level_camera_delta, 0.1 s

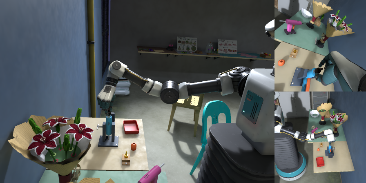R -117 499 868, 0 100 0, -30 0 -95, 12, tips 15 28 124, 15 66 125, 6 45 71, -10 40 63, -22 39 57. Base. Camera 697, 3 39 92, 100 -7 0

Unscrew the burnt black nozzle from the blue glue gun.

R500500501500508500500t500500500i500500500m500500501r500501501l501500502 B500500500
